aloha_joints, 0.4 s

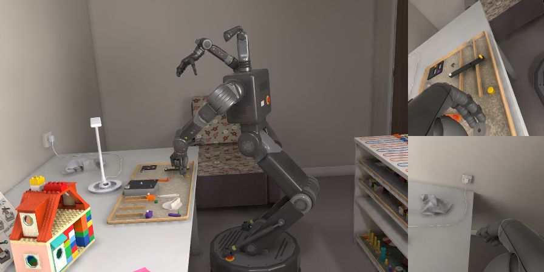R joints 105 61 -63 102 -82 83 -133, 460 -226 478, -5 41 -91, 99 12 0, 96, tips 15 -12 123, 21 106 124, 4 106 125, -13 107 122, -28 104 102. L joints 72 110 -112 125 111 -27 -64, 215 384 62, -1 1 -100, -63 78 1, 18, tips 15 -29 124, 24 -61 126, 6 -62 125, -10 -42 57, -22 -41 51. Torso joints 284. Base. Camera -648 1992 696, 41 -88 -24, -91 -40 -7
[1.257, 1.911, -1.949, 2.176, 1.946, -0.465, -1.121, 0.19, 0.015, -0.029, 0.124, 0.024, -0.061, 0.126, 0.006, -0.062, 0.125, -0.010, -0.042, 0.057, -0.022, -0.041, 0.051, 1.840, 1.063, -1.097, 1.783, -1.427, 1.448, -2.316, 1.00, 0.015, -0.012, 0.123, 0.021, 0.106, 0.124, 0.004, 0.106, 0.125, -0.013, 0.107, 0.122, -0.028, 0.104, 0.102, 0.284, 0.000, 0.000, 0.000]

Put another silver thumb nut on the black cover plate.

[1.224, 1.923, -1.789, 2.144, 1.708, -0.468, -0.649, 0.04, 0.016, -0.037, 0.123, 0.024, -0.057, 0.125, 0.006, -0.060, 0.124, -0.010, -0.043, 0.056, -0.021, -0.041, 0.052, 1.838, 1.064, -1.097, 1.784, -1.428, 1.446, -2.316, 1.00, 0.015, -0.012, 0.123, 0.021, 0.106, 0.124, 0.004, 0.106, 0.125, -0.013, 0.107, 0.122, -0.028, 0.104, 0.102, 0.284, 0.000, 0.000, 0.000]
